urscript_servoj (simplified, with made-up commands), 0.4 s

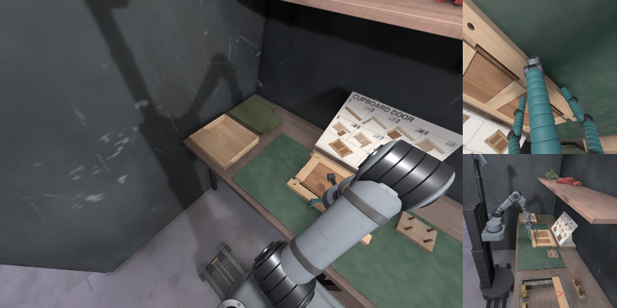R joints -82 90 37 124 26 5 54, 467 119 854, 26 0 -97, -97 0 -26, 104. Torso joints 763. Base. Camera -7 221 1589, 43 43 -80, 71 -71 0
servoj([-1.4399, 1.5628, 0.6491, 2.1608, 0.4563, 0.0895, 0.9497])
rq_move(48)
set_torso([0.763])
set_base([0.000, 0.000, 0.0000])

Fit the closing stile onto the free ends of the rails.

servoj([-1.2132, 1.3248, 0.5035, 2.3064, 0.2994, 0.0964, 1.0834])
set_base([0.000, 0.000, 0.0001])
